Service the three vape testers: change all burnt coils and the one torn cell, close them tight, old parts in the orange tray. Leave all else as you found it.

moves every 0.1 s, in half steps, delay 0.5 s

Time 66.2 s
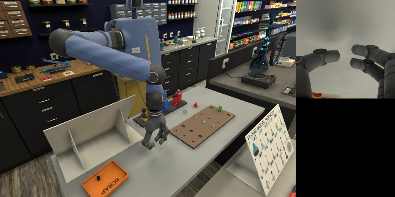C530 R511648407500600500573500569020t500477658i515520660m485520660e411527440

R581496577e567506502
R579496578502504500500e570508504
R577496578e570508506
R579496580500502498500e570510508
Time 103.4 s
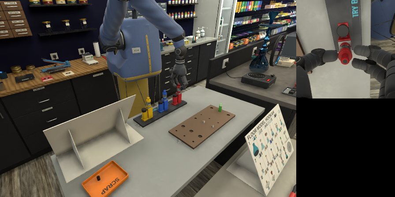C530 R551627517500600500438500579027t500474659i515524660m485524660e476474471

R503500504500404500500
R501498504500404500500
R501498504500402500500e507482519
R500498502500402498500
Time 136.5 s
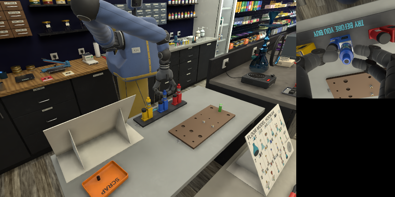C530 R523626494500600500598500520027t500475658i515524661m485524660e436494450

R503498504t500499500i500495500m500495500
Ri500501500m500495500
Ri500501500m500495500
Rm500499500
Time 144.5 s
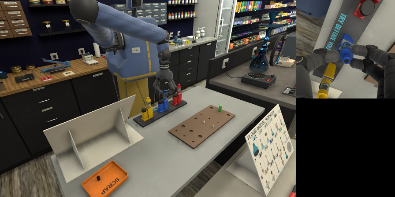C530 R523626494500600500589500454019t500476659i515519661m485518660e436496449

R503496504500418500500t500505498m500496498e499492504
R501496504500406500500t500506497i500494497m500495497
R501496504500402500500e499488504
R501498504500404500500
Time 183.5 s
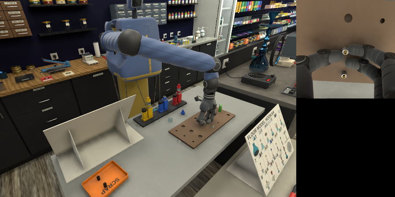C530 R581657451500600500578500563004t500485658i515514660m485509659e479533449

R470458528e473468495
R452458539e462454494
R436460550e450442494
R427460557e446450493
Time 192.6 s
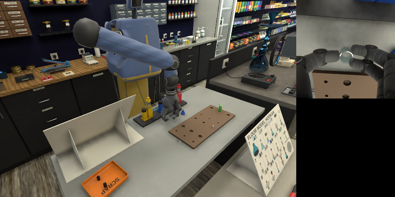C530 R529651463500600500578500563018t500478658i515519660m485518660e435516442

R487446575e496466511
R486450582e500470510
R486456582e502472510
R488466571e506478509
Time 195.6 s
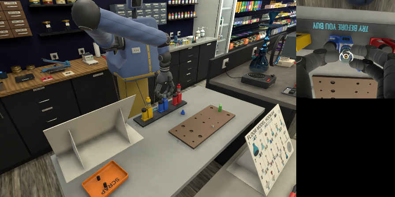C530 R523630494500600500578500562018t500478659i515519660m485518660e437502446

Rm500507500
hold
hold
hold
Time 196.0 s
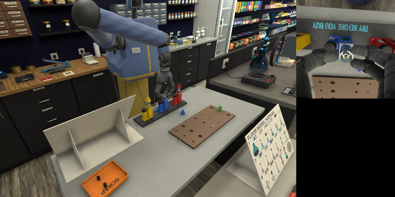C530 R523630494500600500578500562025t500474659i515522661m485522660e437502446

hold
hold
hold
R501486504
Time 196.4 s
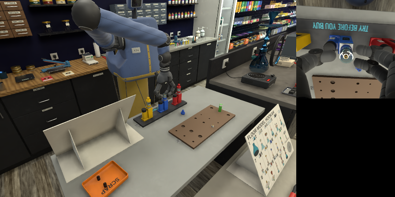C530 R523630494500600500578500562036t500470659i515528661m485528660e437502446

R501472504e489482506
R502464502500498500500e487474508
R508464501500494500500
R521478494500490500500
R538498485500482500500
R555518478500470500500
R569530474500458500500
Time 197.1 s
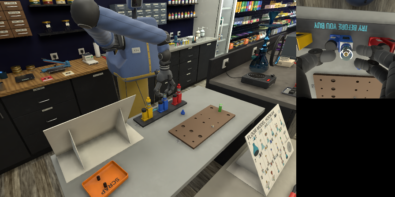C530 R524625494500600500577500563036t500470659i515528661m485528660e436498448

R576536470500446500500e566518505
R580538468498438500500
R574538471498442498500
R563542475500448498500
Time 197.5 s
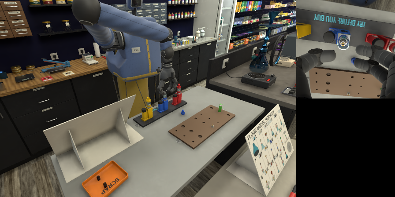C530 R531625491500600500568500573036t500470659i515528661m485528660e441498448

R540552483500456498500
R521560494498464498500e530530497
R508556499498474498500e522530496
R503544504500484498500e511528494
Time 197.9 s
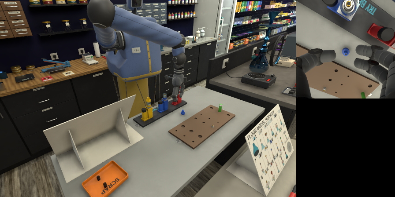C530 R547634484499600500532500595036t500470659i515528661m485528660e456502450

R501524504
hold
hold
hold
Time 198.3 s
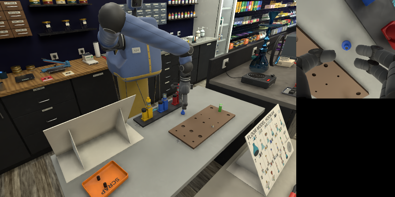C530 R553646481499600500505500600036t500470659i515528661m485528660e463508450

hold
R501516504t500505500i500496500m500496500
R501534504t500504499i500498499m500498499
R501542504498498500500t500504500i500496500m500497500
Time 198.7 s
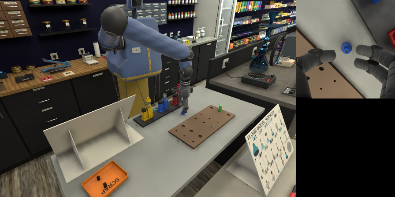C530 R553649481500600500502500600036t500470659i515528661m485528660e464510449

R500534502i500499499m500500499
R498524502t500502499i500498499m500498499
R500514502t500501500i500499500m500498500
R500506502t500499500i500499500m500499501
Rt500500501m500499501
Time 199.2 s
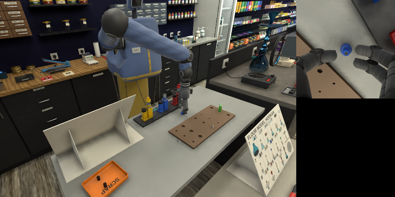C530 R553654482500600500502500600030t500473658i515526660m485526660e466514448

Rt500501500i500499500
Rt500503500i500496500m500496500
Rt500505500i500495500m500495500
Rm500495500
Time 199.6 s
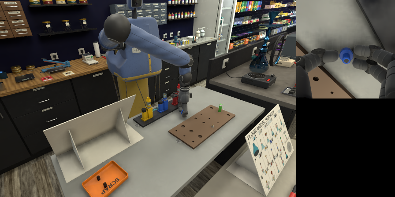C530 R553659482500600499501501600027t500475658i515524660m485524659e467517448

Rt500503500i500495500m500495500
Rt500498500i500500501m500499500
Rt500500499i500499499m500499499
Rt500503498i500498498m500498498
Rt500505497i500497498m500497498
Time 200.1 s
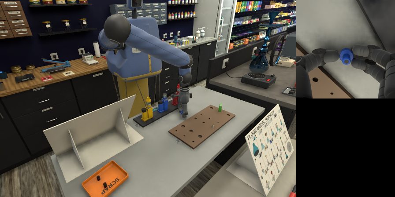C530 R553659482500600499501501600020t500478659i515520660m485520660e467517448

Rt500504498
Rt500504498i500496499m500496499
Rt500504499
hold
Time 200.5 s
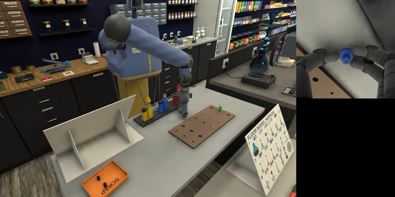C530 R553659482500600499501501600019t500477658i515520660m485519660e467517448

hold
R501484504
R501468504500496500500
R500448502500472500500e492456510
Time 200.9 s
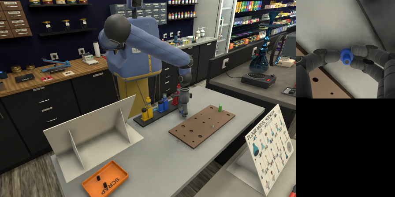C530 R553659482500600499501501600018t500479658i515519660m485519660e467517448

R500436502500444500500e491440516
R502430502500424500500e491432520
R500432502500410500500e492432522
R500436502500406502500e494434523
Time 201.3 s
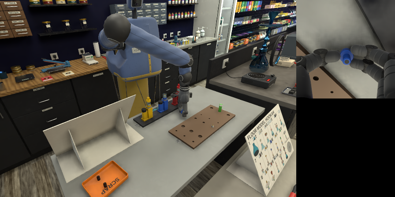C530 R553656482500600499500501600017t500479658i515519660m485519660e466515448

R499442504500404502500e494438525
R489448508502404502500e486440525
R478454514502404500500e479444522
R469464518500404500500e475450519
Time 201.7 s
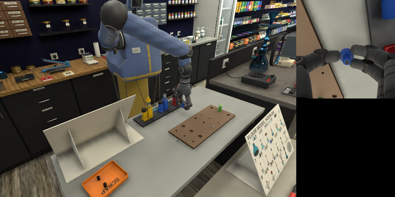C530 R553641482501600499442501581017t500479658i515519660m485519660e464500452

R463472519500404500500e474456517
R459478519500404502500e472460515
R457476520500404502500e473460517
R457478522500404502500e470462515
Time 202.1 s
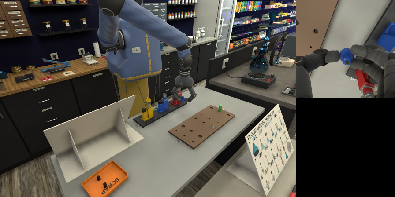C530 R551631483500600500405500532017t500479658i515519660m485519660e461486458

R455478524502404500500e469462518
R452476525502404500500
R448474525500406502500
R448478525500416502500
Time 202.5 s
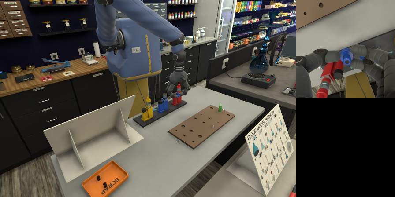C530 R540626487500600499412500453017t500479658i515519660m485519660e456476462

R452486525500430502500e466476512
R466502516500454502500e480496500
R485516509500476500500e490524479
R499514504502490500500e494528477
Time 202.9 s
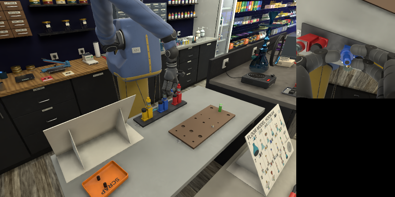C530 R530621492500600499464499407017t500479658i515518660m485519660e448467467

R500504502e496514490
Re499506496
hold
hold
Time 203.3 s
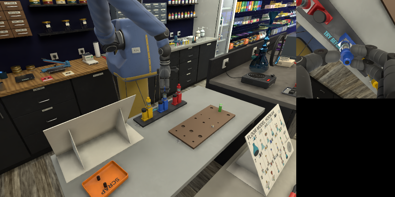C530 R523623495501600499493499400017t500479658i515518660m485519660e443466467

hold
R503506504500500502500t500505498i500497498m500495497
R503512506i500496498
R503512506
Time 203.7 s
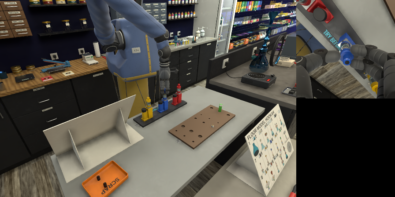C530 R523623495500600500493500400017t500479658i515518660m485519660e443467466

R501508504m500495498
R500506502
R500504502498504500500i500497499
R500502502498524500500
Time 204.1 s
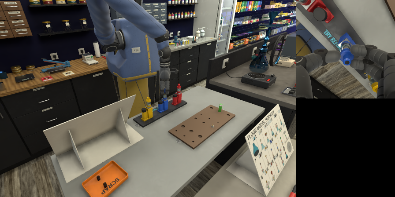C530 R524625495500600500493500400017t500479658i515518659m485518659e445468465

R500500502500548500500
R500500502500572500500e475550462
R500500502498588500500
R500500502498596500500
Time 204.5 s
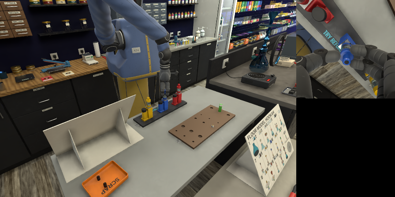C530 R524626495499600500492500400016t500479658i515517659m485518659e446470465

R501500504498596500500
R499500504500596500500e487522486
R499500504500598500500
R499500504498598500500e492518489
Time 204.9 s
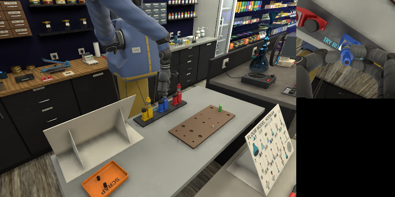C530 R524626495499600500439499421017t500478658i515517659m485518659e443476460

R499500504498596500500
R499500506498598500500e494518489
R499500506500596500500
R499500506500598500500e494516491
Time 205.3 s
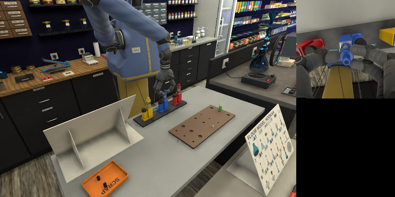C530 R524626495499600500404499473016t500479658i515517659m485518659e441480457

R499500506498598500500
R499500508498598500500
R501500508498598500500e494518489
R501500506500598500500e495514493
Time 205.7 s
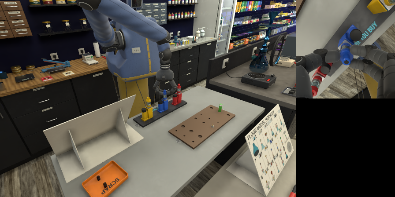C530 R524626494500600500414500551017t500478658i515517659m485518659e440484455

R501500506498596500500
R501500506498596500500
R503500506500596500500e497518492
R503500506500598500500
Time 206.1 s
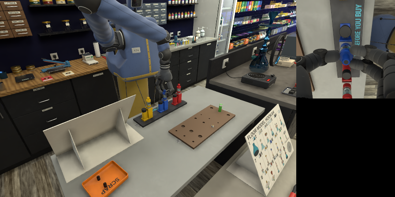C530 R523626494500600500469500595017t500478658i515517659m485517659e439486453

R503500506498598500500
R503500506498598500500e497516492
R503500506500598500500
R503500506500596500500e497516492
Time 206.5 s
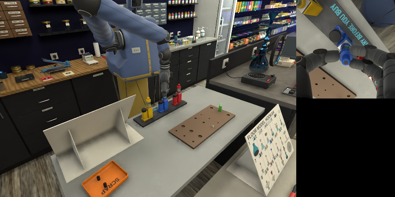C530 R523626495500600500531500595017t500478658i515517659m485517659e438489452

R503500504500596500500
R503500504498596500500e497516492
R503500504498588500500
R503500504500574500500m500497500e495514495
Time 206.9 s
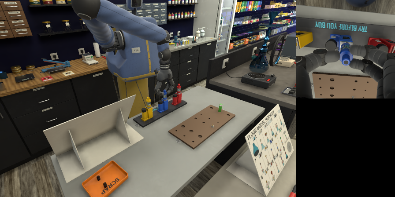C530 R523626495500600500591500542016t500478658i515517659m485517659e437492451

R503500504500554500500t500503499i500499500m500499500
R503500504500530500500t500499500i500501500m500501500
R503500504500496500500t500498500i500502500m500502500
R503500504500464500500t500497500i500503500m500503500
